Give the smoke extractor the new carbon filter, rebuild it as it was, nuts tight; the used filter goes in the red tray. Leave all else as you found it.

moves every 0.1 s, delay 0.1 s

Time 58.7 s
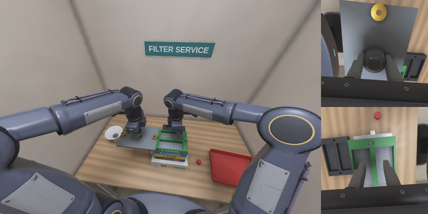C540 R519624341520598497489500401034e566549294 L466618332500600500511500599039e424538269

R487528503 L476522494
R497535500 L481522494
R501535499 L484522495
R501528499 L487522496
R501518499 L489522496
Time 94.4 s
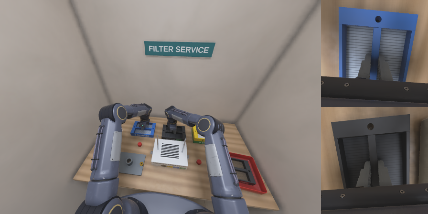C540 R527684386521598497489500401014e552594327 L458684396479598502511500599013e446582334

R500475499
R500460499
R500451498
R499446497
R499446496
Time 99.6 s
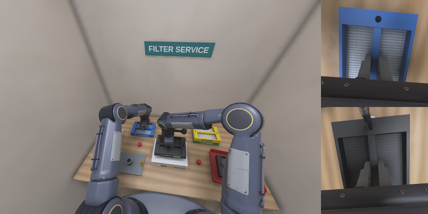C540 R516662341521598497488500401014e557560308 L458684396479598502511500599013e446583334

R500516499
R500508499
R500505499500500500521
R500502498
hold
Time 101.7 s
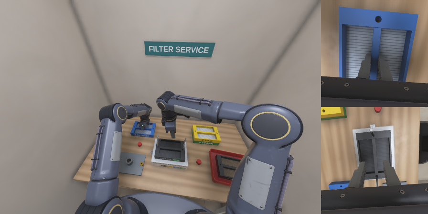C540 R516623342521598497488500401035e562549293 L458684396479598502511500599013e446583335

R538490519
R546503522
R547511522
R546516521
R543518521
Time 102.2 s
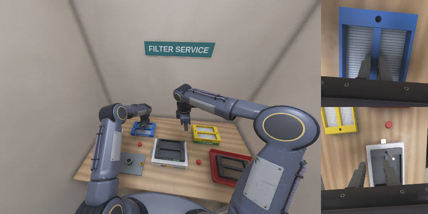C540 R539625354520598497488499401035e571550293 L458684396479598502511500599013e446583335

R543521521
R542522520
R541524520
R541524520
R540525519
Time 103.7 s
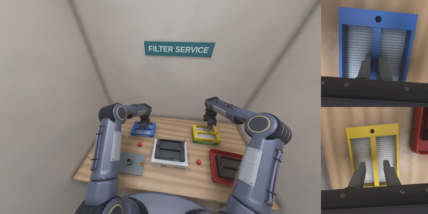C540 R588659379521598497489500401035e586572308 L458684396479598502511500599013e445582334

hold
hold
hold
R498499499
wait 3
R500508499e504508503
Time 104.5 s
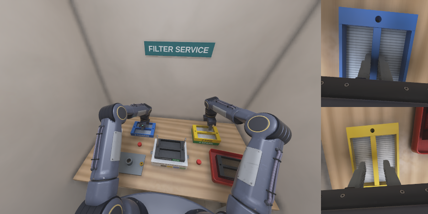C540 R588659379521598498489500401035e586572308 L458684396479598502511500599013e445582334

R501518499
R501527499
R501530499
R500527499
R500519499
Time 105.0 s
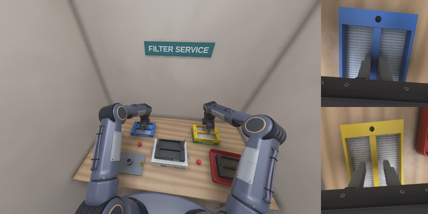C540 R588671379521598497489499401035e587579311 L458684396479598502511500599013e445582334

R500511498
R500506498
hold
hold
R499499500500500500473
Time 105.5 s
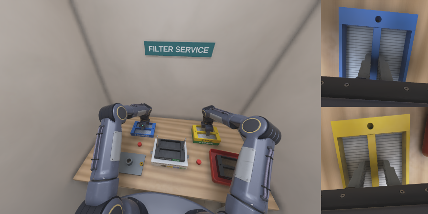C540 R588676379521598497489500401035e588581312 L458684396479598502511500599013e445582334

hold
hold
R500499499
hold
hold
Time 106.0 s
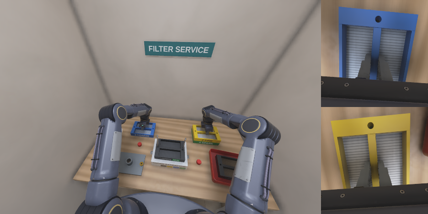C540 R588676379521598497489499401013e587581312 L458684396479598502511500599013e445582334

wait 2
R500489499
R500476499
R498463498
R497454498
R495450497
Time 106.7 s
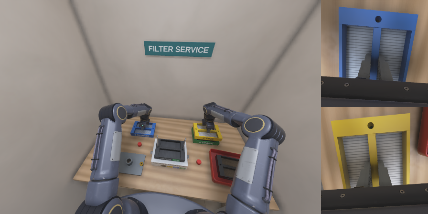C540 R588665379521598497489500401013e587574308 L458684396479598502511500599013e445582334

R492449496
R489451493
R486453492
R481454490
R477457488
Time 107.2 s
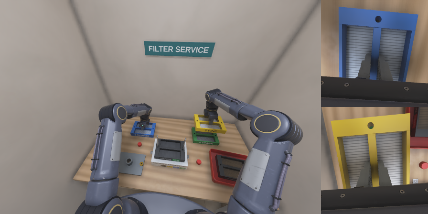C540 R582639376521598498489500401013e583562301 L458684396479598502511500599013e445582334

R472460485
R469464483e492486489
R465470481
R462475480
R459481479
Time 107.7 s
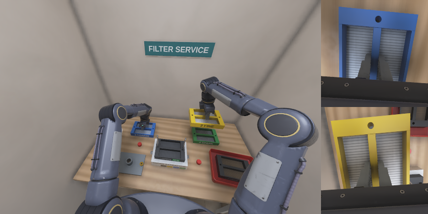C540 R566620367521598498489500401013e578554294 L458684396479598502511500599013e445583334

R457486477
R456491477
R456494477
R456499477
R456502477
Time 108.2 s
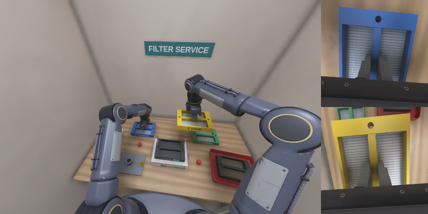C540 R542615356521598498489500401013e571549290 L458684396479598502511500599013e446583334

R457506477
R458509477
R458512478
R461514480
R475515486
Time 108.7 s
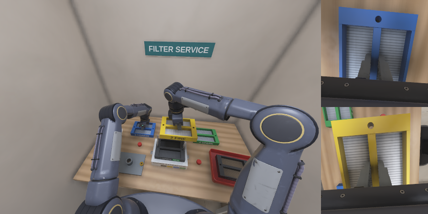C540 R519620344521598497489500401013e562548292 L458684396479598502511500599013e446583335

R492514495
R501511499
R502507499
R501503499500501500500
hold
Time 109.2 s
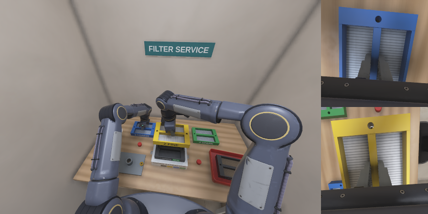C540 R515627342521598497489500401013e561549294 L458684396479598502511500599013e446583334

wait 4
R501499499
hold
hold
hold
R500500498
R500501498
R501502498500499500500
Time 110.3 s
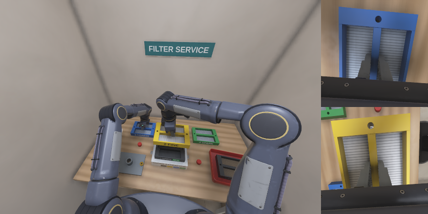C540 R515627342521598497488499401013e561549294 L458684396479598502511500599013e446583335

R501503499
R500504499
R500504499
R500505499
R500504499
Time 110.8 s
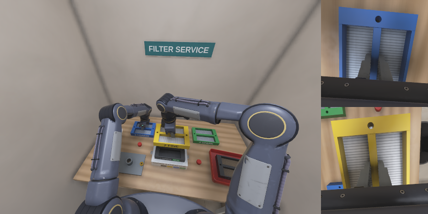C540 R515630342521598497489499401013e561549295 L458684396479598502511500599013e446583334

R501504498
R501504498
R500504499
R500504499
R500503499
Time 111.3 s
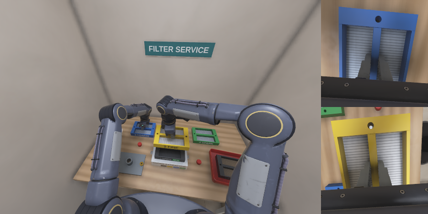C540 R515633341521598497489499401013e560550296 L458684396479598502511500599013e446583334

hold
hold
hold
R500509499e502505507
R500522499
R501533499
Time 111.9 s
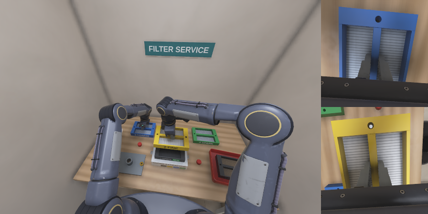C540 R515637342521598497489499401013e561552298 L458685396479598502511500599013e446583335

R501537499
R500538498
R500535498
R500526499
R500517499
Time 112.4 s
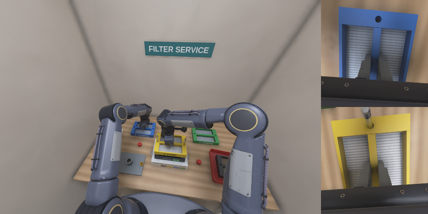C540 R516657341521598497489499401013e558558305 L458685396479598502511500599013e446583334

R500510499
R501505499500500500521
R501502499
hold
hold
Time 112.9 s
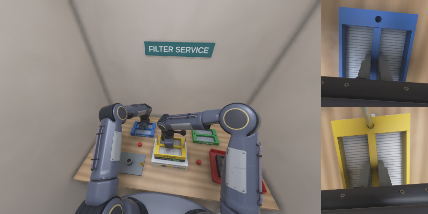C540 R515661342521598497489500401013e557559307 L458685396479598502511500599013e446583335

hold
hold
hold
hold
R500486499 L500487499
R500471499 L500474499
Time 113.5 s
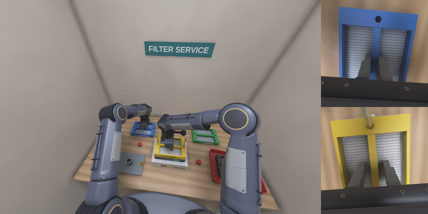C540 R516661341521598497489499401034e557559306 L458684396479598502511500599013e446582334

R500458498 L502461498
R500449499 L503452497
R500444499 L503447497
R501447498 L503448495
R501455499 L506448494
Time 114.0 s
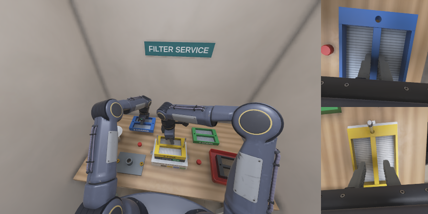C540 R515636342521598497489499401034e561550296 L459661395479598502511500599013e444569327

R504468501 L508449492
R521481510 L510449490
R540492519 L512451487
R550501524e523506500 L516453484
R550509524 L518456481
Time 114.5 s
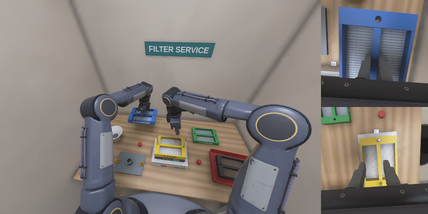C540 R527623348521598497489499401034e568549293 L464634390479598502511500599013e445558318

R549514524 L521459477
R547517522 L524464473
R547520522501500500500 L528470469
R546521522 L531477467
R545524522 L534483465
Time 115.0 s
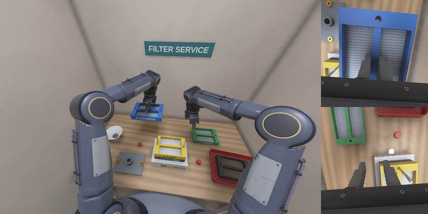C540 R553632361520598497489499401034e577555296 L477615376479598503511500599013e448549308

R543526521 L534490463
R543528521 L535498462
R541530520 L534503463
R539535519 L535508462
R535537517 L534513464
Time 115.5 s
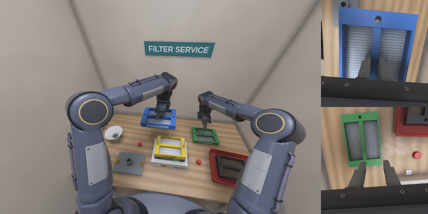C540 R576648373520598497489499401034e583566304 L496613357479598502511500599013e453545301

R527536513 L532517465
R519535510 L530519466
R510526505 L518518478
R503516501 L506516492
R500507500 L499513500
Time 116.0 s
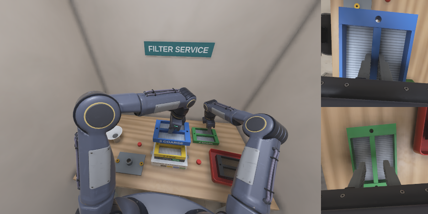C540 R588666379520598497489499401034e586576310 L510623342479598502511500599013e459545300

L498509500
hold
hold
hold
L499499500
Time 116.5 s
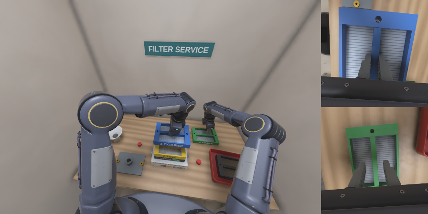C540 R588667379520598497489500401034e586576310 L510627342479598502511500599013e459545301

hold
R498499499
L498500500
R498498499
hold
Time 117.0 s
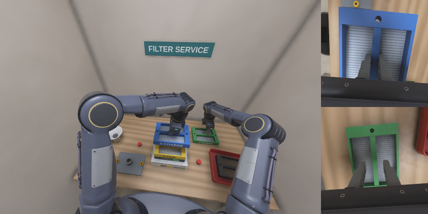C540 R587667379520598497489500401034e586576310 L510627343479598502511500599013e459546301

R499499499
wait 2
L499500498
L499502498
L499504498
L499504499
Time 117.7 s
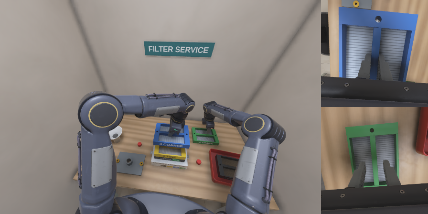C540 R587667379520598497489500401034e586576310 L510628342479598502511500599013e459546301

L499504499
L499504499
L499505499
L500505499
L500504498
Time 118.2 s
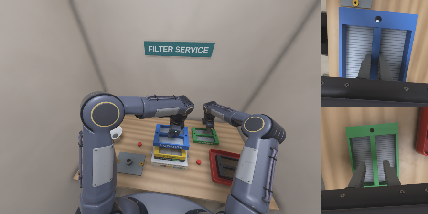C540 R587667379520598497489500401034e586576310 L510632342479598502511500599013e460546302

L499504498
L499504499
L499502500
L499500499
hold
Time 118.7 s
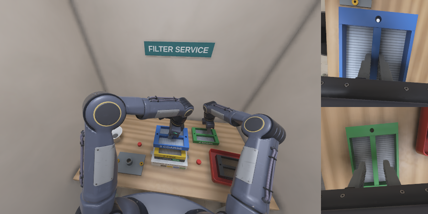C540 R587667379520598497489500401034e586576310 L510634342479598502511500599013e460547303

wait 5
L500498499
hold
hold
hold
R500509499e504508503 L499510498
R501519499 L499522498
R501526500 L499532499
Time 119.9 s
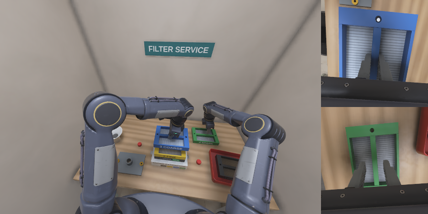C540 R588670379520598497489499401034e587579311 L510637342479598502511500599013e461548304

R500527500 L499535499499500500500
R500524499 L499528499
R500520499 L499519499
R500512499 L499509499
R499506499 L499504499
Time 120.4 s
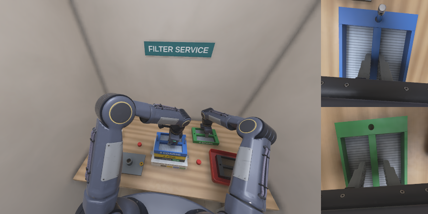C540 R588683379520598497489499401034e587585314 L510652342479598501511501599013e465552309

R499502499
hold
hold
R499499499501500500473 L500500499500500500521
hold
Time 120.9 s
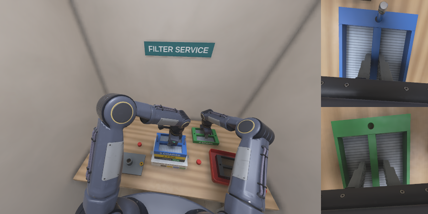C540 R588685379520598497489500401034e587585315 L510653342479598502511501599013e465552309

hold
L499500499
hold
hold
hold
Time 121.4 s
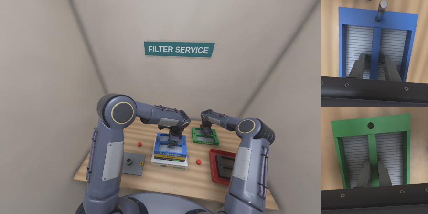C540 R588685379520598498489500401013e587585315 L510653342479598502511501599034e465552309

hold
R499488499 L499487499
R499475499 L499473499
R499462499 L499459499
R498455498 L499452499500500500522
R496450498 L499448499
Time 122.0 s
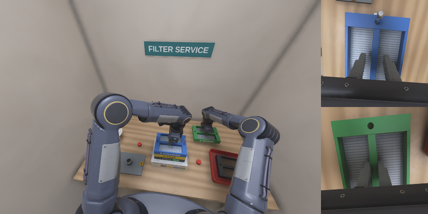C540 R588673379520598498489500401013e587577310 L510640342479598502511501599034e461547304

R494449497 L497452499
R492450496 L488465497
R490450494 L476479494500500499500
R487451493e495483488 L463496491500500498500
R484452492 L455508489500500496500
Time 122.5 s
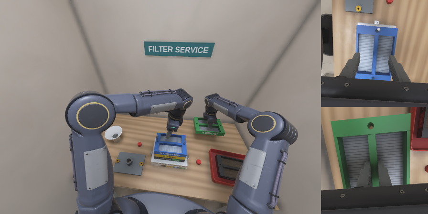C540 R584647377520598498489500401013e584565303 L503621340481598502511500599056e450542296

R481454490 L452517489499500496500
R478457488 L453523489499500496500
R474460486 L455527489500500496500
R470464484 L457529489500500496500
R465468482 L457532489500500496500
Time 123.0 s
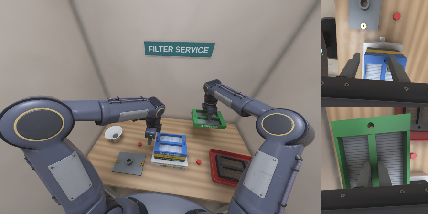C540 R573623371520598498489500401013e579556296 L479633335488599501511500599056e433539285

R462474480 L459533490500500496500
R460481479 L461534491499499496500
R458486478 L462535491499500496500
R457492478 L464537491500500497500
R455497477 L466540491500500497500
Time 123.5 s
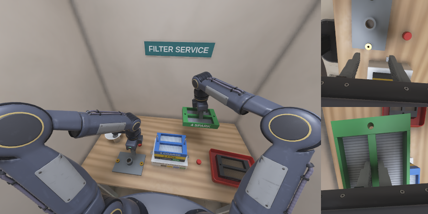C540 R551612360521598498489501401013e573549291 L457652330496600500511501599056e427540283

R456502477 L473538493500500497500
R457506477 L481533495
R458509478 L489524496500500499500
R458513477e487501507 L495516498
R460516478 L499507499
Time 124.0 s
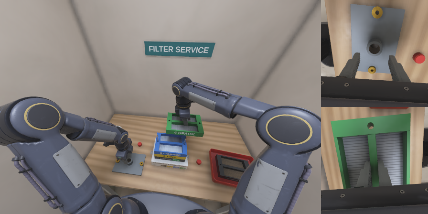C540 R528616348521598498489501401013e566547291 L446670327500600499511501599056e425545292

R463518480
R477517487
R492515495
R501512499
R502507500
